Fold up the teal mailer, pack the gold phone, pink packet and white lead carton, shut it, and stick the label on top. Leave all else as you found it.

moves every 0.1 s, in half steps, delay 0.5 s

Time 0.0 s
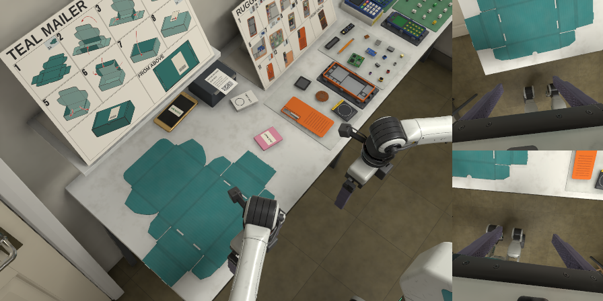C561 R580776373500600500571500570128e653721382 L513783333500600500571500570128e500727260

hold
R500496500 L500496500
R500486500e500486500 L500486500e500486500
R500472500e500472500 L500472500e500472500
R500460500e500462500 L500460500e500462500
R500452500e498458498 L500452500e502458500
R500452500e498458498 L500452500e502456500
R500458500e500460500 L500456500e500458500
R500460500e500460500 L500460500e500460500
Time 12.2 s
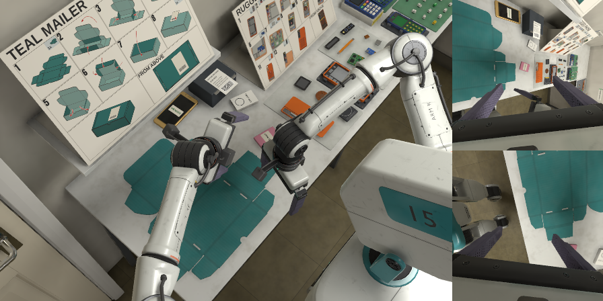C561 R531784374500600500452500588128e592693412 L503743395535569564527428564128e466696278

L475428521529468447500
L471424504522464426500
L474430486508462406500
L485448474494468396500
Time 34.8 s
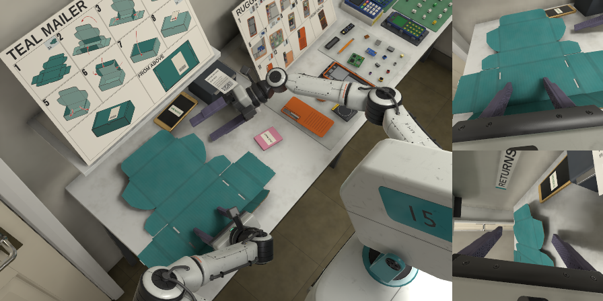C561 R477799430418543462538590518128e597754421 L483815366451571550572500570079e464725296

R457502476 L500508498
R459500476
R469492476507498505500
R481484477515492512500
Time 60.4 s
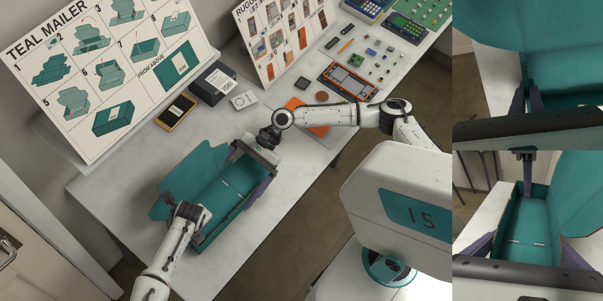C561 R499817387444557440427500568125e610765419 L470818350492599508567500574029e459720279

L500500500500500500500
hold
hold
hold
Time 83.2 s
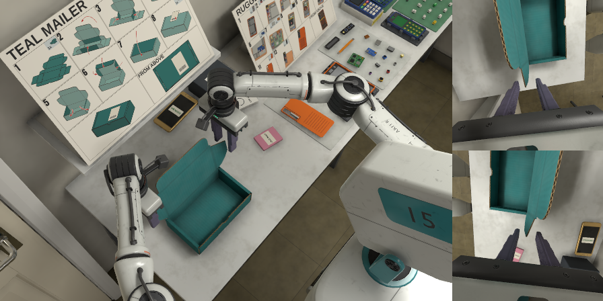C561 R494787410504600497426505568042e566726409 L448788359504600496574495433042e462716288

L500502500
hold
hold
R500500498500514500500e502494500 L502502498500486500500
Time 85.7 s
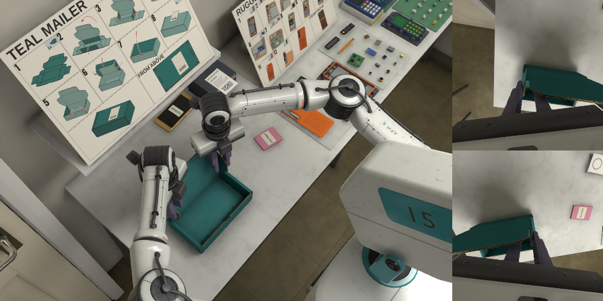C561 R493787395504600496584499555024e565723407 L463787361504600496547502588024e466707290

R494426517515454512520e518462504 L504426488512518514500e502462456
R492460515512436504500e506482499 L542464461509486507500e499466445
R492490517508420497500e496496497 L559508447506466501476
R491500519509416495500e498502500 L557538451504460499500
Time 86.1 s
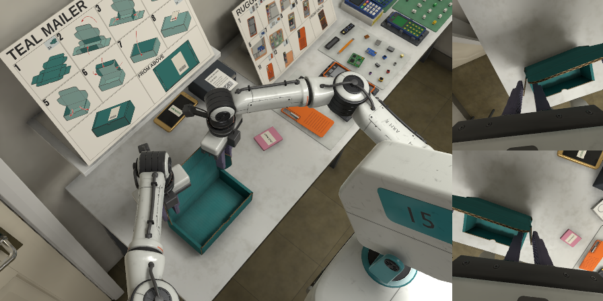C561 R495784399501600499533500594024e569721410 L458784359500600499591500541024e463707284

R491498519508414497500e500504502 L543564467504460497500
R493498519508414497500e502502502 L526582487504460497500
R494500515506434497500e502500500 L512594500504460499500
R497500508504468499500 L508598503504462499500
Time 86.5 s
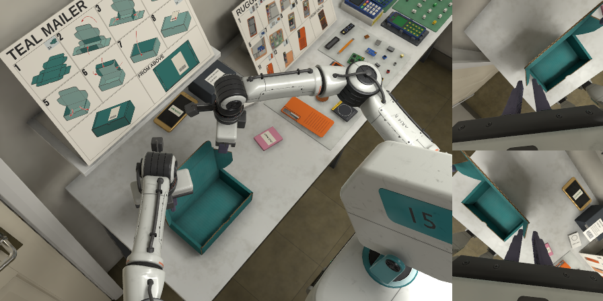C561 R494772403493600507488492599024e571716411 L462773354492599507594505535024e463701273

L506574503504470499500
L502534502
R500500500500500500500 L500506500
L500500500
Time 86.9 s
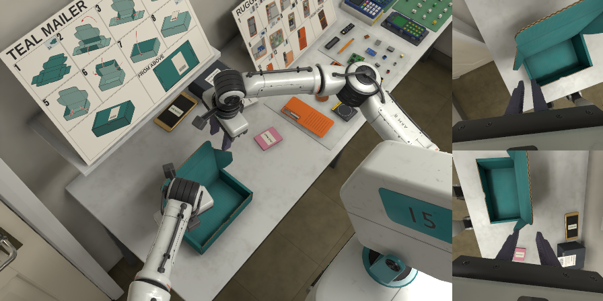C561 R492772407491599508433488573044e572717411 L470788349491599508579502561000e462704272

hold
R498500498500498500500 L500500500
R497500496500496500500 L502502498
R481500479 L504504499
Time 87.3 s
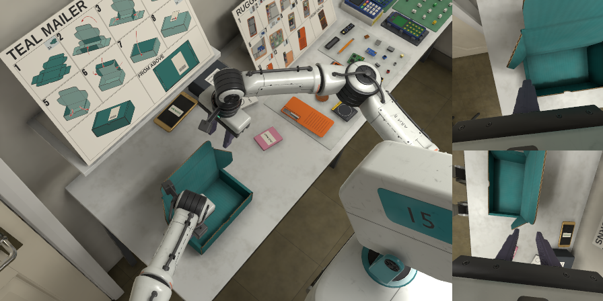C561 R492772408491599509427487567044e572716411 L471800349490599509568500574000e461708274

R456500452500498500500 L504504499
R439500431 L504504499
R433500425 L504504499
R449500441500500500460 L504508501
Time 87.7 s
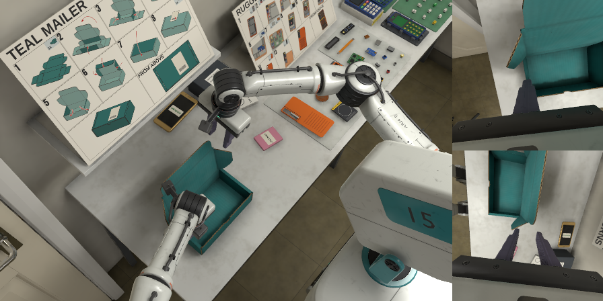C561 R491772407491599508426488566044e571716411 L471800349490599509568500574000e461708274

R475500472500500500460 L502516500
R495500495500500502460 L500520500
R502502502500500502471 L500522500
L500518500
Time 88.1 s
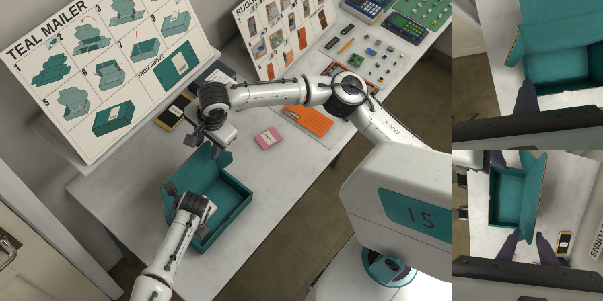C561 R480772394491599508425488565044e559717400 L472801349490599509568500574000e461708275

hold
R493504509507500507500
R484508516517500520500e525494528
R474516527528502530500e536492535
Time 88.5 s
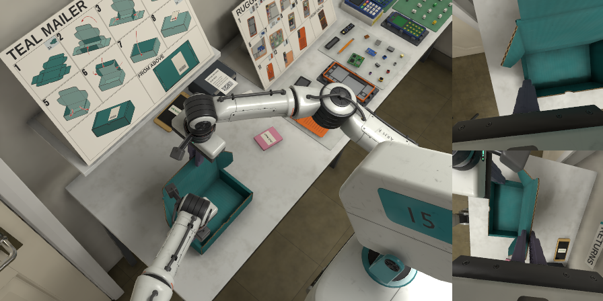C561 R477772390491599508425488565002e556717397 L472804349490599509568500574000e460710276

R465524534533502537500
R460534539533500537500
R460542539533500537500
R465550534533502537500
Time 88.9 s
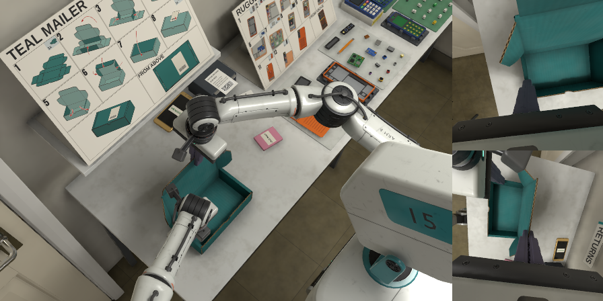C561 R476772392485598513426480564002e559716399 L472804349490599510568500574000e460710276

R472556531532502535500
R476558525526502530500
R483558522525502526500
R488552515519500521500
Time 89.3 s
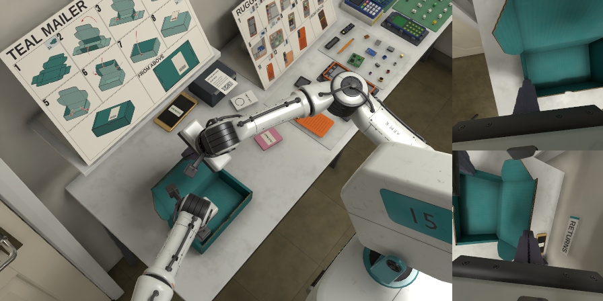C561 R467777399455580539440440553002e564718405 L472804349490599510568500574000e460710276

R491544509512500514500e489530492
R496526503
R504500497495500493500
R509484493490500487528
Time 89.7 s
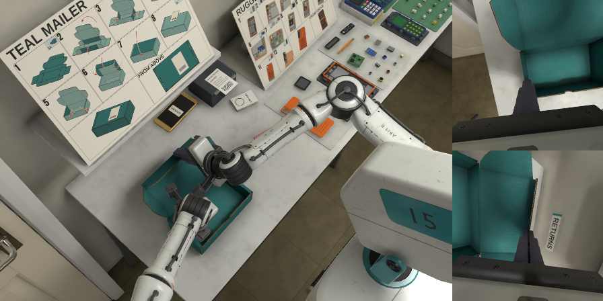C561 R462786404440560553455420540002e564726407 L472804349490599510568500574000e460710276

R507486493489500488500
R504494497493500493500
hold
hold
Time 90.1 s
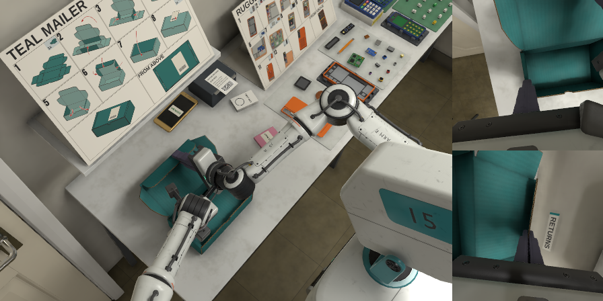C561 R461790405437554556460416536002e563728406 L472804349490599509568500574000e460710276

hold
hold
hold
R513480490486500482500
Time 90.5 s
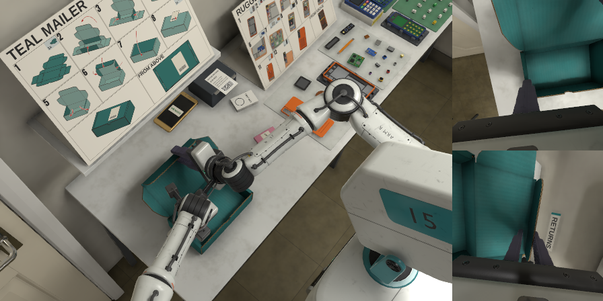C561 R462787404440560553456420540030e564725407 L472804349490599509568500574000e460710276

R528454475472500466500
R535434466470498466500
R540430461474498470500 L499512496
R539426463481500479500e511450493 L497490494
R543428465485500488500 L494464487
R561454478476500495500 L482452465e499476449
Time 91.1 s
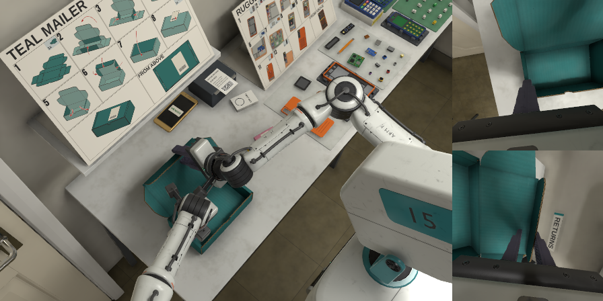C561 R465782401448571547446430547030e565720407 L472804349490599509568500574000e460710276

R580488493462498499500 L472462438e496482423
R584518509455498502500 L466480423e496498411
R578536519453498502500 L466492419e498510409
R571546526458498500500 L466494419e504512410
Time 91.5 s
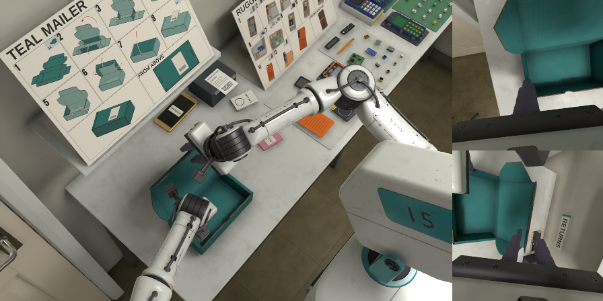C561 R474766393460585534436447556030e568710406 L471801348490599509568500574000e460709273

R564552531462498501500 L470494423
R558558534464498501500 L482498451
R555562540467500502500
R553564541472500500500 L498500500
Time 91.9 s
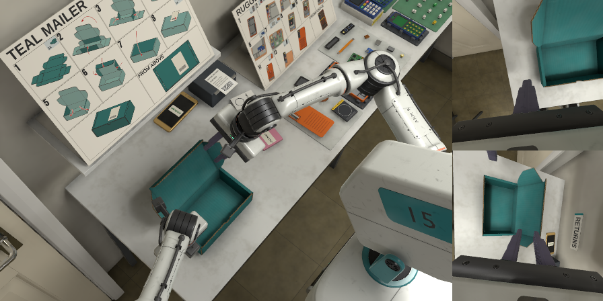C561 R491767394459591507435466568030e588716420 L465795333490599510568500574000e460708255

R551562539472500500500
R551564539473500502500
R547562539477500503500
R531540526486500500500
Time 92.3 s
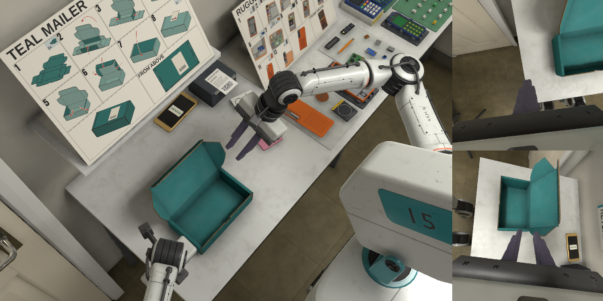C561 R505779401458589481435484574030e607730426 L461795322490599510568500574000e461710243

hold
hold
hold
B501500500
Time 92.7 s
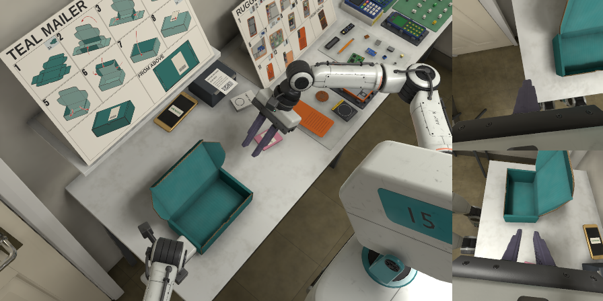C561 R516793410456583464435498576030e620740426 L461794322490599509568500574000e461710243

B509500500
B523500500
B538500500
B549500500
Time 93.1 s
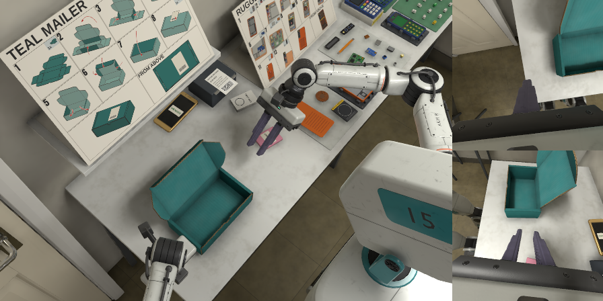C561 R517795411457582463435500576030e621741426 L461794322490599509568500574000e461710243

B555500500
B554500500
B547500500
B536500500
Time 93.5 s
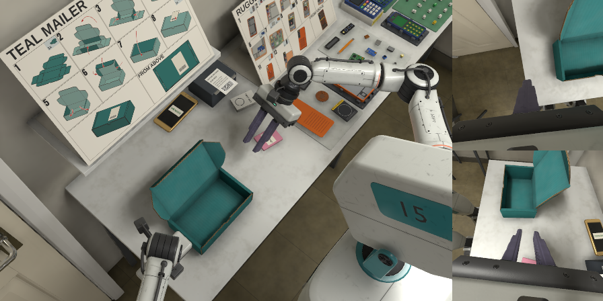C561 R511794417457582463435500576030e614740432 L454794328490599509568500574000e454710249

B520500501
hold
hold
hold
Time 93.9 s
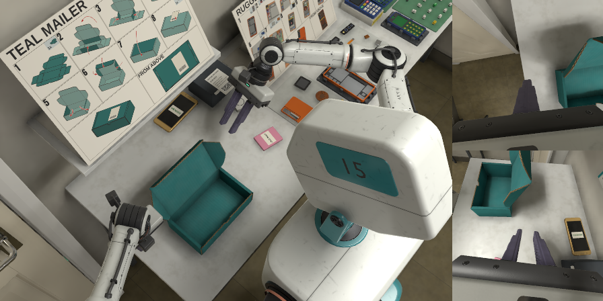C561 R493795433457582463435501576030e597741448 L437795344490599509568500574000e438710265

hold
hold
hold
R470512516497500506540
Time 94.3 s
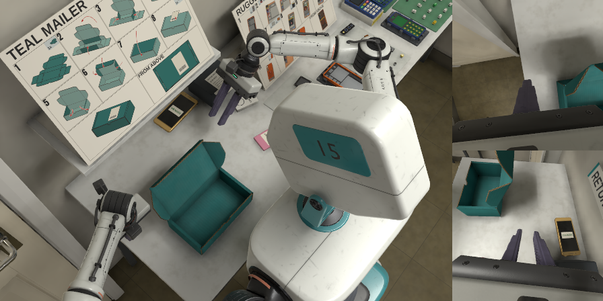C561 R490794436457582462435500576030e593741451 L434794347490599509568500574000e434710268

R437524532493500509540
R425532536493500507540
R427532535497500504540
R427532535502500500540
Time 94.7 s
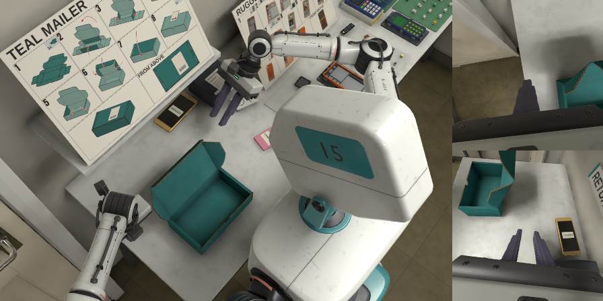C561 R489795436456582462435500576030e593741451 L434794347490599509568500574000e434710268

R428538537504500499540
R432544537507500495540
R441546534509500493540
R463528521507500495540
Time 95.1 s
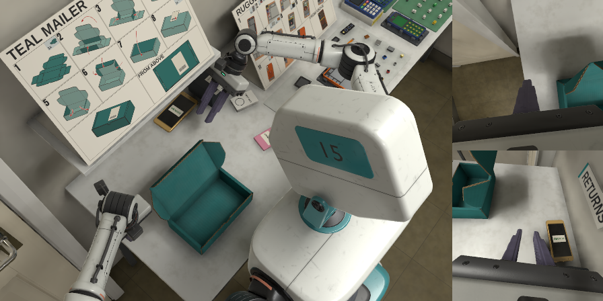C561 R475800443453578459434501575048e579746450 L434794347490599509568500574000e434710268

R487510508504502499540
R499500504502502500531
hold
hold
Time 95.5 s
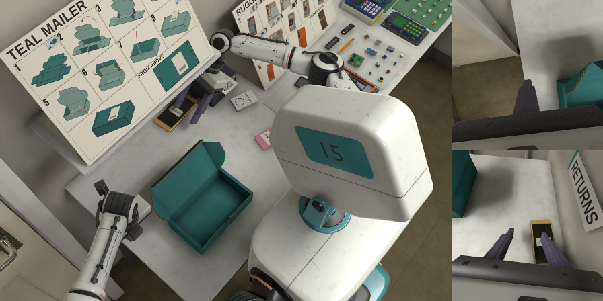C561 R461809451457581461434501575075e557748443 L434794347490599509568500574000e434710268

hold
hold
R491508507
R482514514
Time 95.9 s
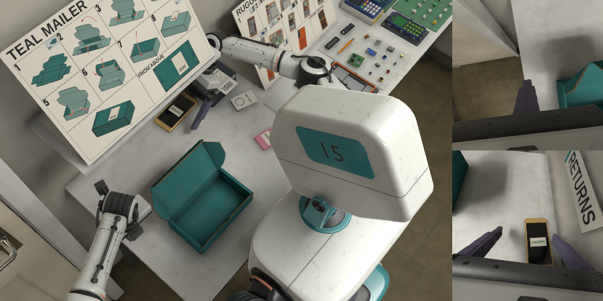C561 R460811452457582462434500575128e555748442 L434794347490599509568500574000e434710268

R487518508
R496518503
R500520502
R500520500
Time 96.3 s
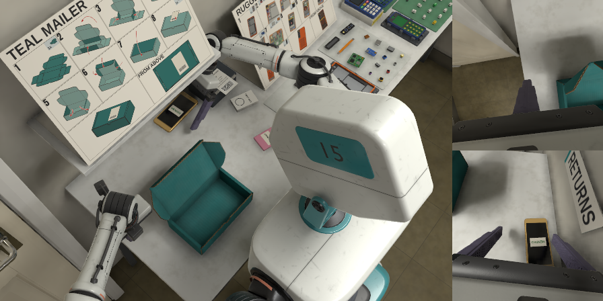C561 R459811452457582462434500575128e553748441 L434794347490599509568500574000e434710268

R500514500
R502508500500498500496
R508504499500492500500
R517502496500486500500
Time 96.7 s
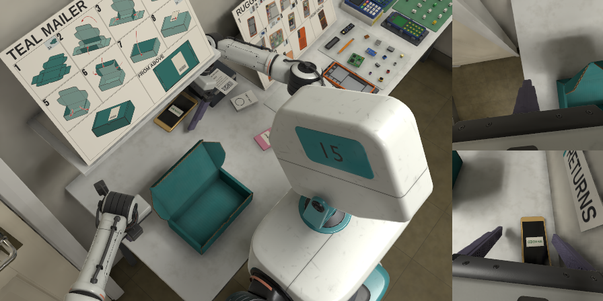C561 R457815454457582462434500575128e548750438 L434794347490599509568500574000e434710268

R520498499500482500500
R520498499500482500500
R512500498500488500496
hold
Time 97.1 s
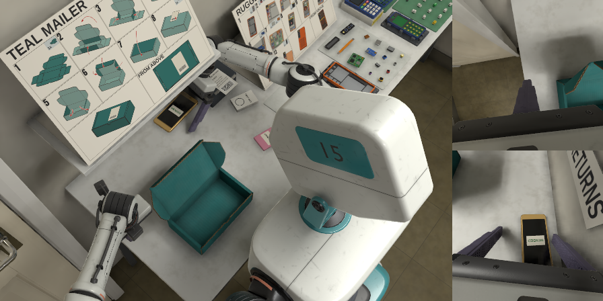C561 R458818453458582461432500573128e547751437 L434794347490599509568500574000e434710268

R500500500500500500496
hold
R500500500500500500496
hold
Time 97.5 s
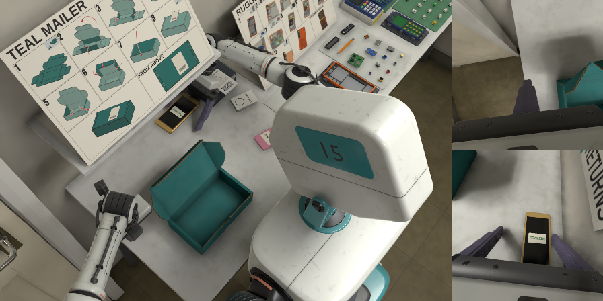C561 R462817453462582456424500565120e544750435 L434794347490599509568500574000e434710268

R500500498500500500496
hold
R500502500500500498496
hold
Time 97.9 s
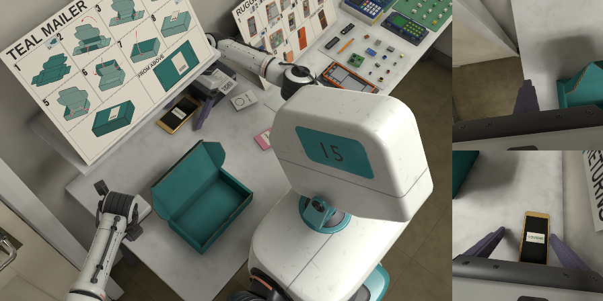C561 R462817453462582456424500565112e544750435 L434794347490599509568500574000e434710268

R500500500500500500496
hold
R500500502500500500496
hold
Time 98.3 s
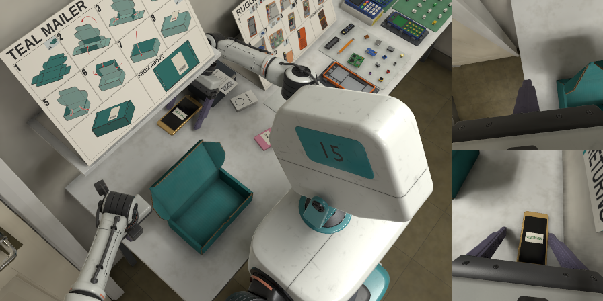C561 R462818453463582456424500565104e544750435 L434794347490599509568500574000e434710268

R500498498502500500496
R502500500
R502502500500500500496
R498500500
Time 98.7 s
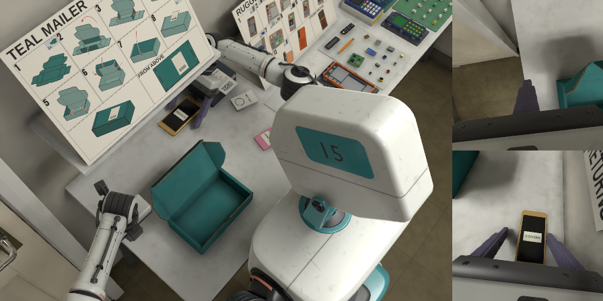C561 R462818453463582456424500565096e543749435 L434794347490599509568500574000e434710268

R498498500500500500496
hold
R500500500500500500496
hold
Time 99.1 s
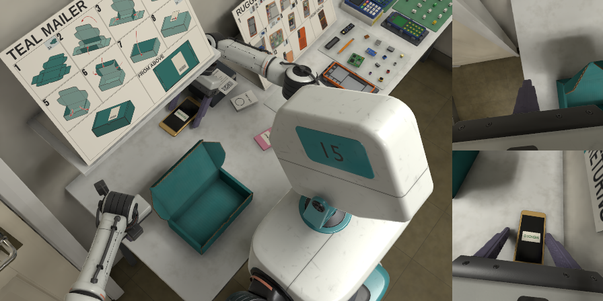C561 R462818453463582457424500565088e545750436 L434794347490599509568500574000e434710268

R500500500500500500496
hold
R500500500500500500496
hold
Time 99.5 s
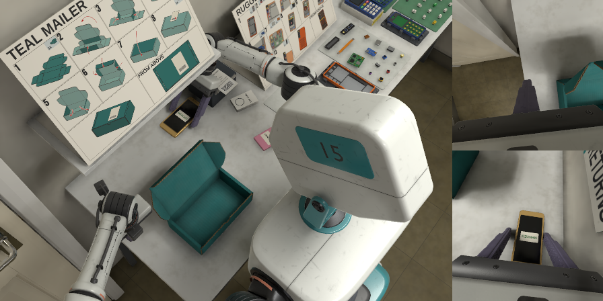C561 R462817453463582457424500565080e544750435 L434794347490599509568500574000e434710268

R500500500500500500496
hold
R500500500500500500496
hold
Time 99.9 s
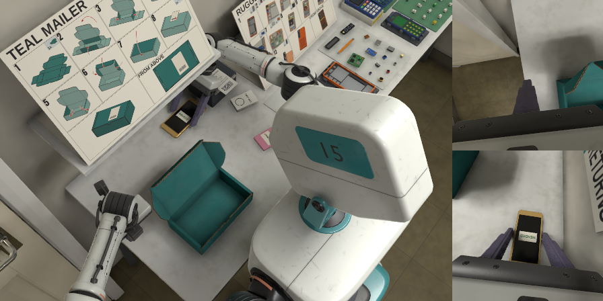C561 R462817453463582457424500565072e544750435 L434794347490599509568500574000e434710268

R502494498
R504484497
R509470493e539486527
R513462490
R513474492
hold
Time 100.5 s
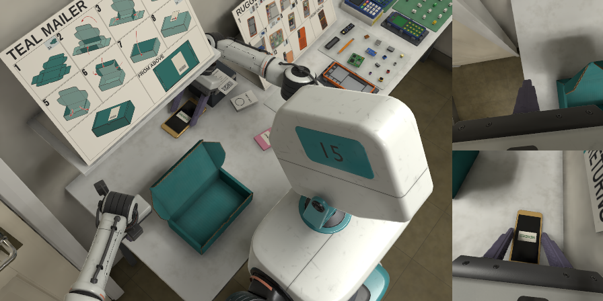C561 R462817453463582457424500565071e545750436 L434794347490599509568500574000e434710268

R500498500
hold
R503496496
R523490479
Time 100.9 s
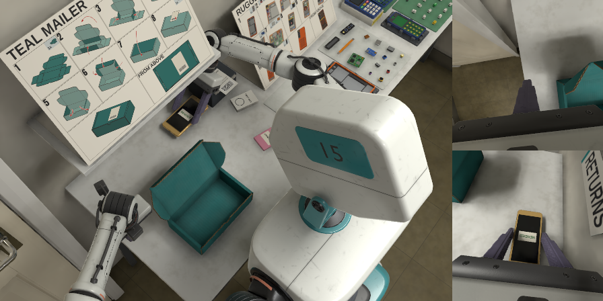C561 R464811451463582457424500565071e553747441 L434794347490599509568500574000e434710268

R543484461498500500500
R559478449496500499500
R566468446e591488528
R572460445496500499500e592482522
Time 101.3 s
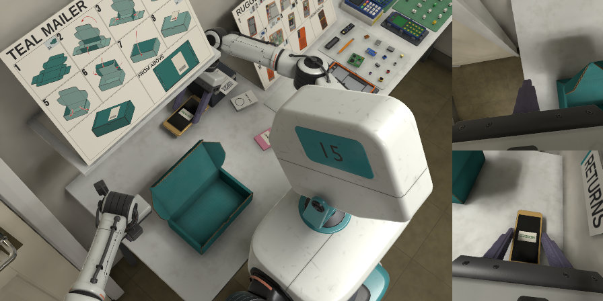C561 R464811451463582457424500565071e553747442 L434794347490599509568500574000e434710268

R578452448e589480516
R581446452496498499500e587478510
R581440456e580474505
R576436458496498497500
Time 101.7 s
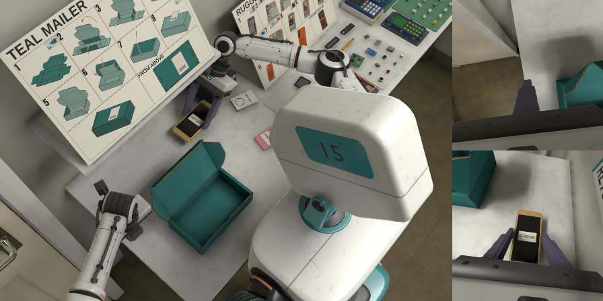C561 R478805440463582456424501565071e573747449 L434794347490599509568500574000e434710268

R576434460
R574432461496500499500
R574432461
R571430455
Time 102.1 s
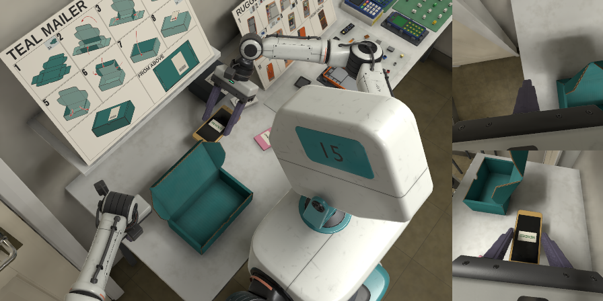C561 R493795431463581455424501565071e592742451 L434794347490599509568500574000e434710268

R564432446
R549442436
R521468420500500500500e510482497
R490498412
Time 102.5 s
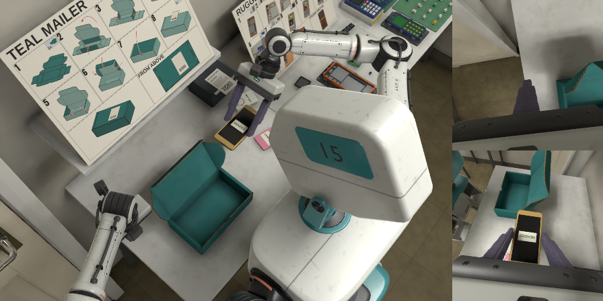C561 R509781422463581454424503565071e608737449 L434794347490599509568500574000e434710268

R465526417500500500500
R451546427500500500500
R444554434
R439558439502502502500e419518515
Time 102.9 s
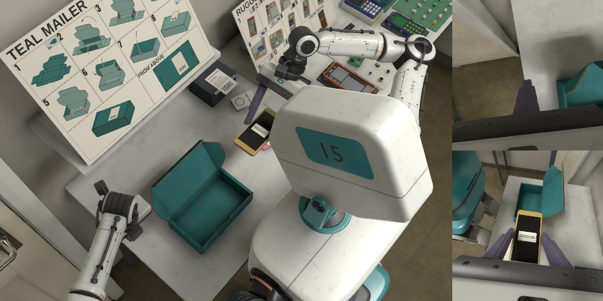C561 R519770408463581455425503566071e617733446 L434794347490599509568500574000e434710268

R435564441
R433568441
R433568445502500502500
R434566449
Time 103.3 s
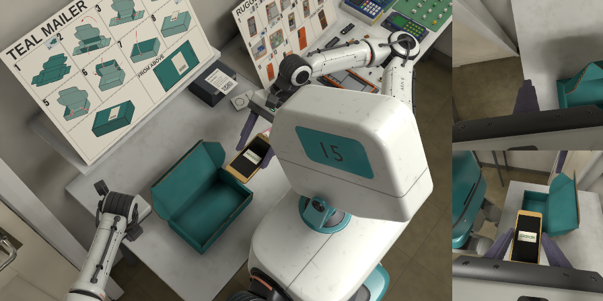C561 R510779391464582455425502566071e603735450 L434794347490599509568500574000e434710268

R438564453
R445566462
R466566481502502500500
R486562498
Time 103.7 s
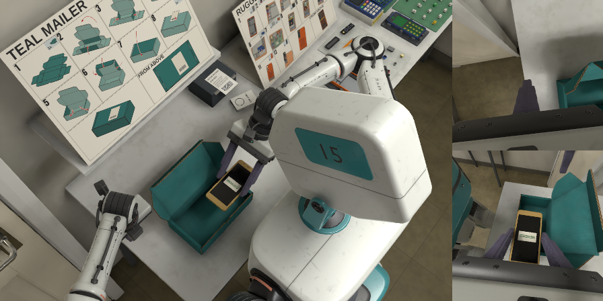C561 R496794378463582456425501566071e583741451 L434794347490599509568500574000e434711268

R495550507
R497536506
R497522504e502502498
R500512500500500500510
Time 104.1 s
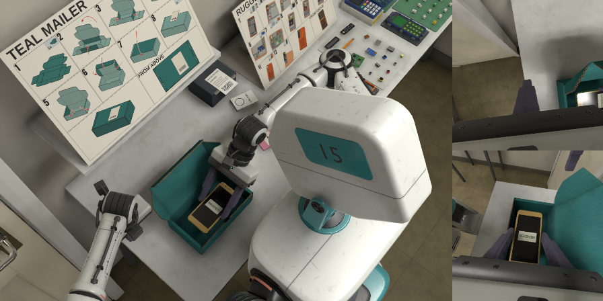C561 R485808369463582457425501566071e568750447 L434794347490599509568500574000e434711268

hold
hold
hold
hold
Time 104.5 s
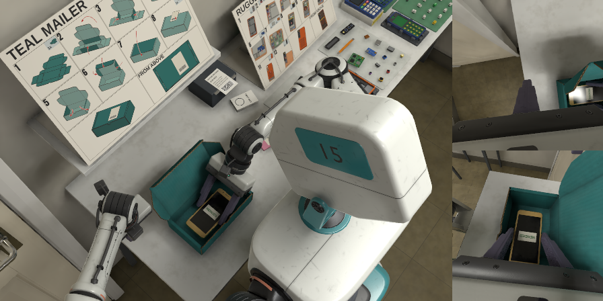C561 R485816370462582457425500566071e569754446 L434794347490599509568500574000e434710268

hold
hold
R500472500
R504442501500500500496
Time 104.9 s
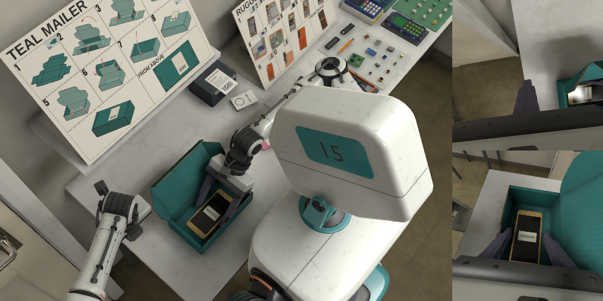C561 R485817370462582457425500566081e569753446 L434794347490599509568500574000e434710268

R511418510502502500500
R517408520504504499500
R523404527506504497500
R525406528506502497496
R527408528506504497500e525440511
R528410530506504497500e523440507
